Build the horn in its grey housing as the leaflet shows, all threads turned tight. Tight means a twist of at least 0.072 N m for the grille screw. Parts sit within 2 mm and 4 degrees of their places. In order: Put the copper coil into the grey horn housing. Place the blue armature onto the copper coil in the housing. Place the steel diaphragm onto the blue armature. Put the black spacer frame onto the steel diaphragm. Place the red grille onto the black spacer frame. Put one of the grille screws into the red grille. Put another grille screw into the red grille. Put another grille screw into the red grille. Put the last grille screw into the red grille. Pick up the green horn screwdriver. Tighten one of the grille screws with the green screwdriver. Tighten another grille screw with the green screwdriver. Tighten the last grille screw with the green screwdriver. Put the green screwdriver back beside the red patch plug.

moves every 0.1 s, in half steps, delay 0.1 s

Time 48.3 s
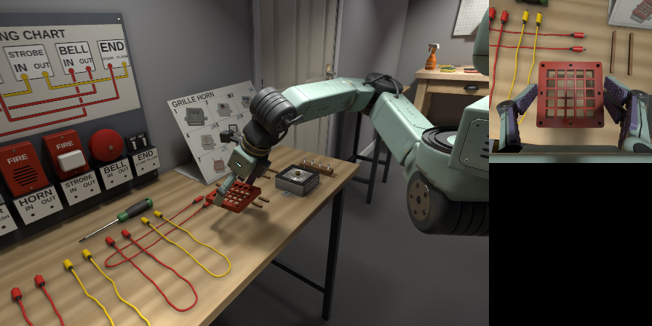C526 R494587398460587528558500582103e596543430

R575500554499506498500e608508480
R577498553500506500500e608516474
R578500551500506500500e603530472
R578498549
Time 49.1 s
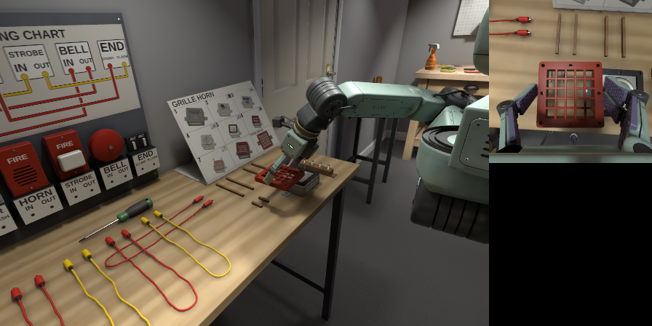C526 R525587419462587531563500578103e637554416

R579500548
R576500545500506500500
R561498538
R543500528
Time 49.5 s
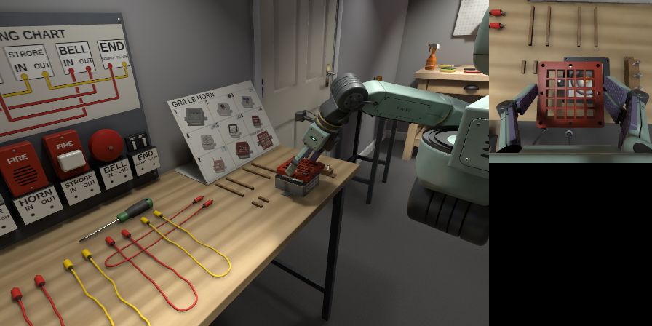C526 R541587428463587532565500576103e651562405

R523500514
hold
R502498499500502500500
hold
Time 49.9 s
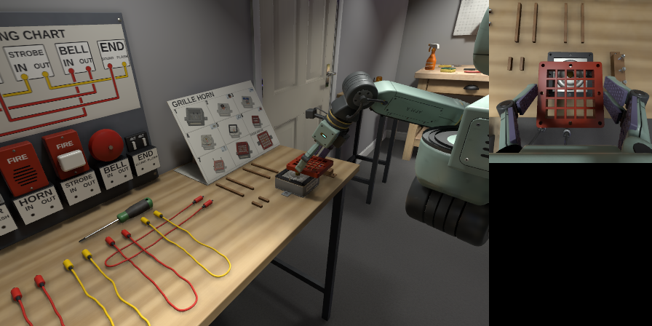C526 R545587431463587532566500576103e653563403

hold
hold
R490502508
R481506516
R469510525
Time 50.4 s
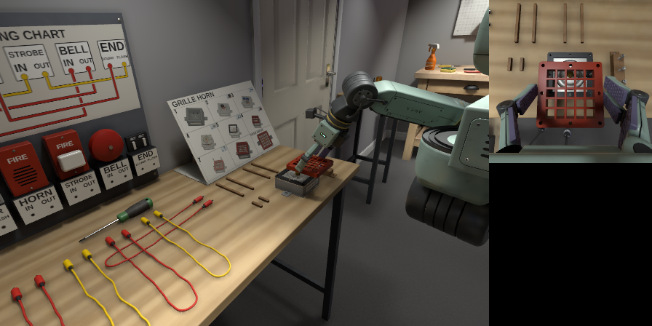C526 R543588433463588532566500575103e651563405

R466512529
R471516525
R481518516
R491520506
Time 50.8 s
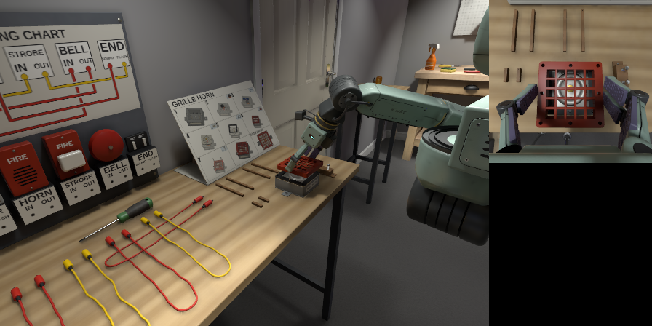C526 R538591437464588532566500575103e646563410

R498522501
R502522499
R500518500
R500510500
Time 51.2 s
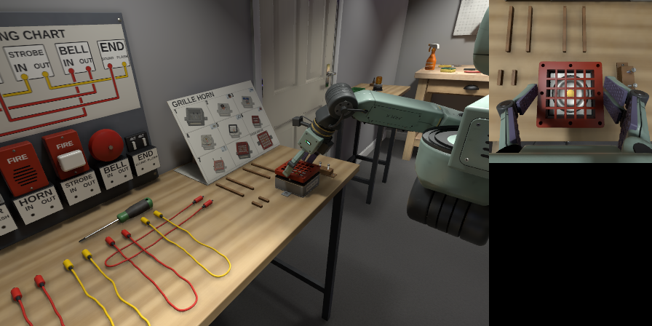C526 R537595438463587532566500575103e647565409

R500504500
hold
hold
R500500500500500500511
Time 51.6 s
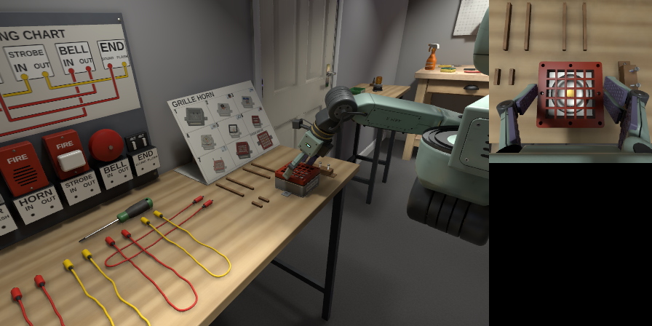C526 R537596438464587532566500575103e647566409

hold
hold
hold
hold
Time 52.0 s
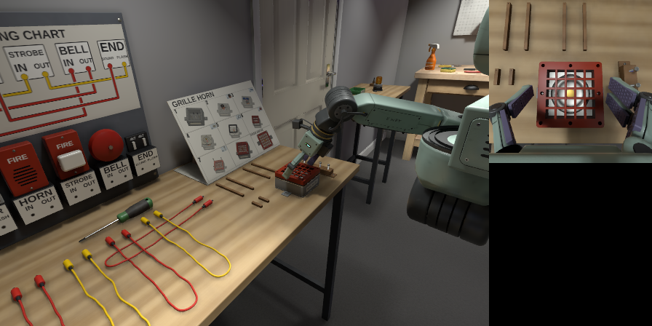C526 R537596438464587532566500575114e647566409

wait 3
R500486500
R503472501499500498500
R516464509492500490500
R537466517484500483460
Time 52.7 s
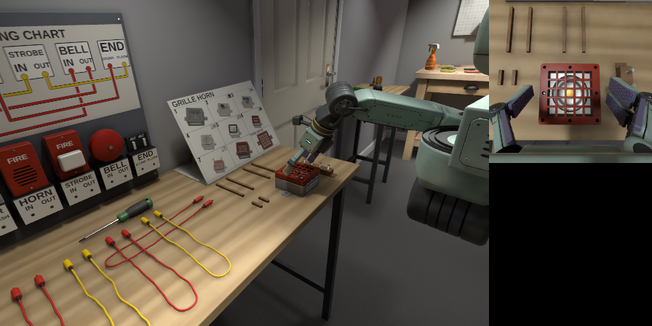C526 R539592438466589530566500575114e646562410

R562476531477500475460
R578490540475500471460e499472498
R589496544475500469460
R589500544473500470460e496454495
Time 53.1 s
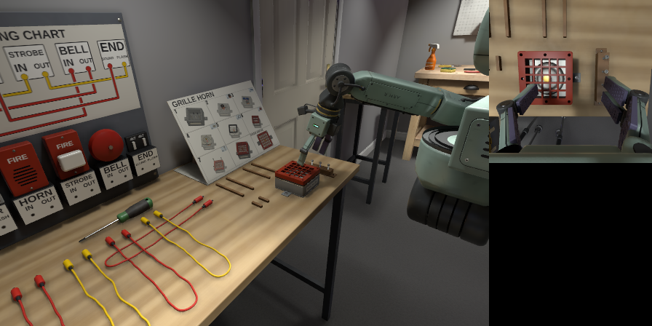C526 R553588446483597515566500575095e646556409

R581508541475500471460e493442494
R568518535479500474460e493438492
R543526522489500483460e494452491
R519526510497500493460e501474491
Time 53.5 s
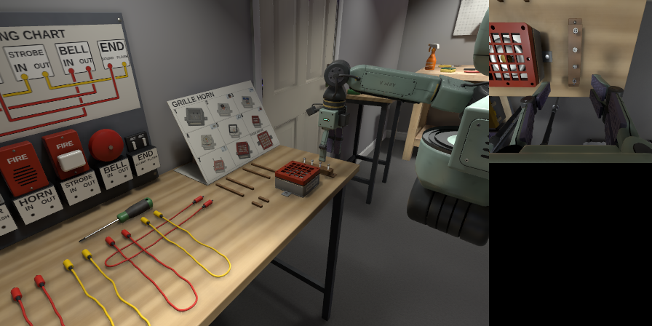C526 R567591453500600500566500575058e644545408

R505518502500500500460e501498497
R500508500500500500468
R500502500
hold
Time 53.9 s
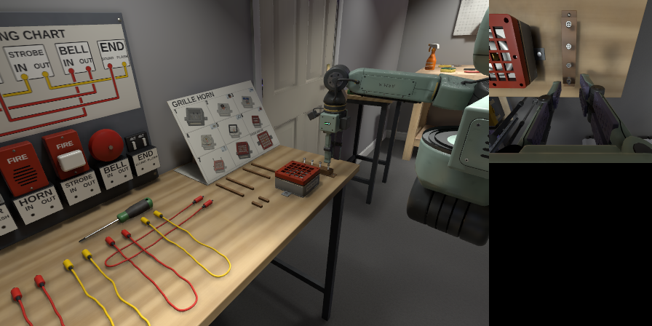C526 R568594453500600500566500575022e645544408

R500500500
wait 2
R501508497
R501516493
R503520492
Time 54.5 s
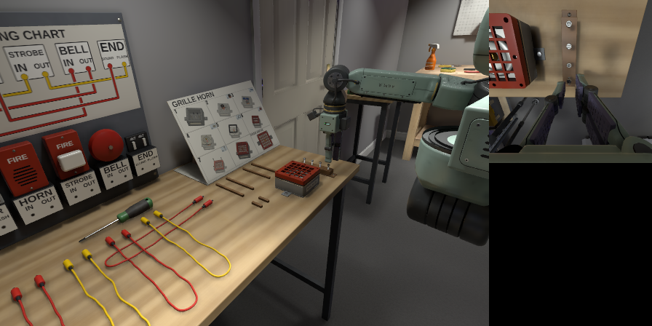C526 R568595452500600500566500575017e645545407

R502518495
R502516499
R500514500
R500510500
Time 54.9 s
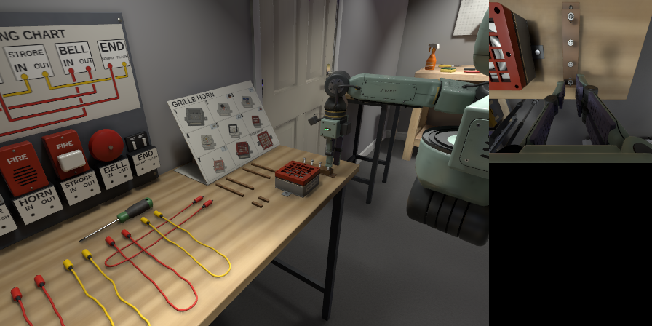C526 R568598452500600500566500575017e646547407

hold
hold
R500498500500500500483
hold
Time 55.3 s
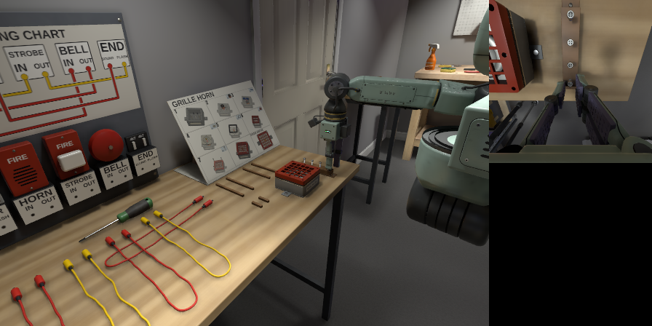C526 R568599452500600500566500575017e646547407

hold
hold
hold
hold
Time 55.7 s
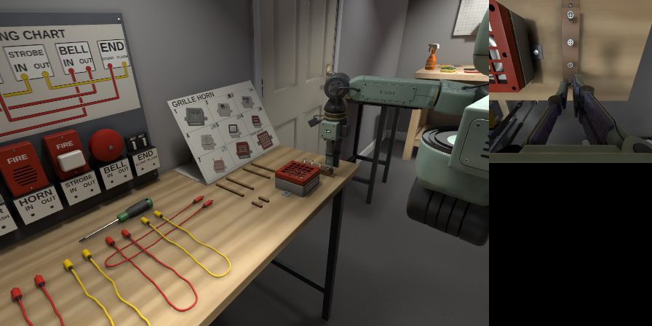C526 R568599452500600500566500575008e646547407

hold
hold
R500482500
R500462500
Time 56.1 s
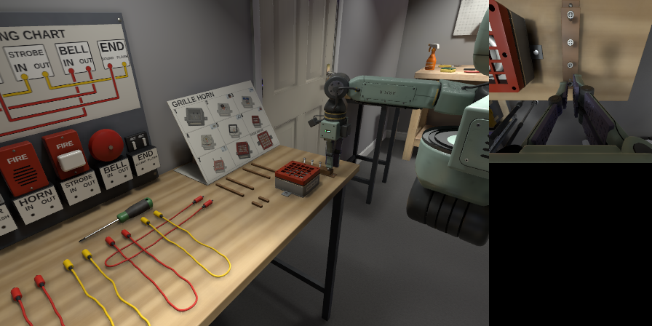C526 R568598452500600500566500575008e646546407

R500436500
R495422498
R464430486
R429450474500500500500
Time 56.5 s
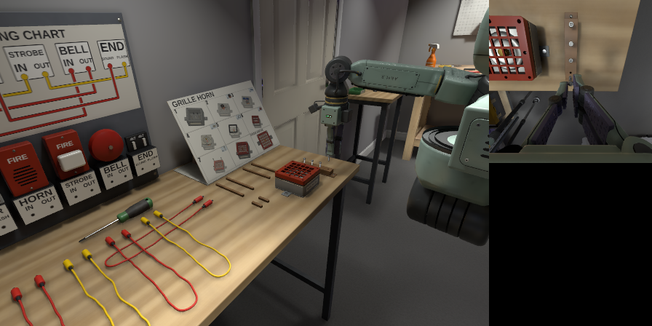C526 R566584451500600500566500575008e643539407

R403476463
R396494460
R391502460
R389504460
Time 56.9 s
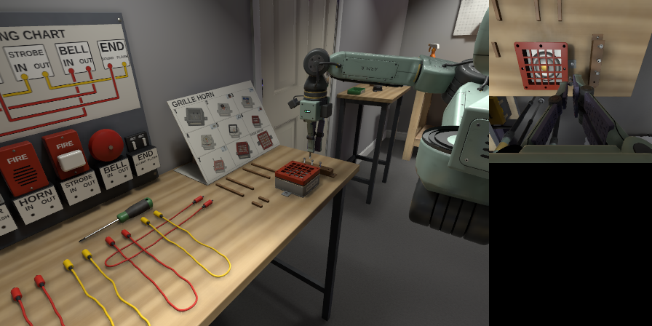C526 R545581443501600500566499575008e630534415

R394504461
R402504464
R431510474
R457516485
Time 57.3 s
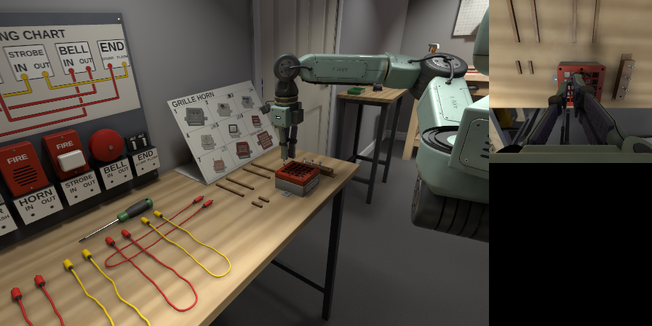C526 R526582436501600500566499575008e614531422

R483514494
hold
hold
hold
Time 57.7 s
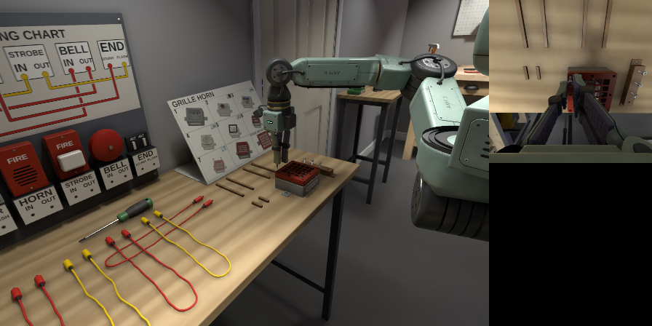C526 R524584435500600500566500575008e613531422

hold
R500500500
R500504500502500499500
R498508501
R498510501501500497500
R500510500
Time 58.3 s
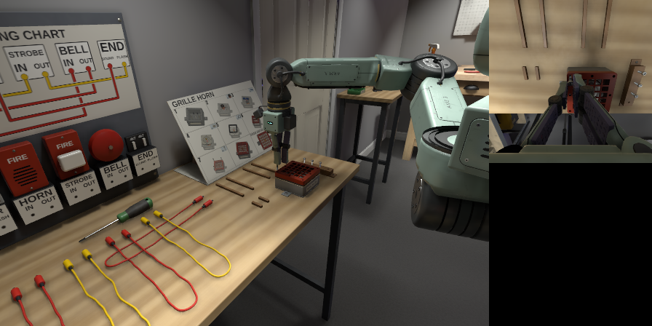C526 R523585435501600501566499575008e612531423

R500512500
R500512500
R500512500
R500512500
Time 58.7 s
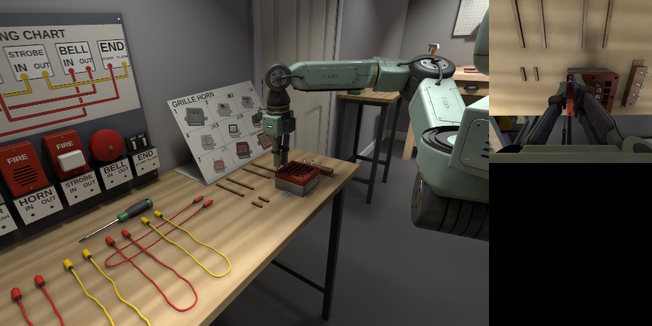C526 R523588435501600501566498575008e612532423

R500512500
R500512500
R500512500
R500512500
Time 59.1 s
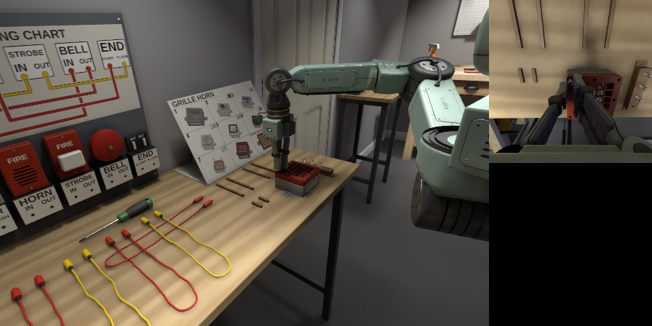C526 R523590435501600501566498575008e612533423

R500500500
hold
hold
hold
